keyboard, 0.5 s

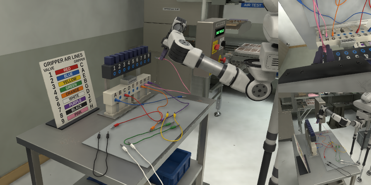R 139 367 1560, -38 90 19, -43 1 -90, 12. Base. Camera 652, 0 35 93, 100 0 0

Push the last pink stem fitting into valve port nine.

> a25 f21 w32 e5 x12
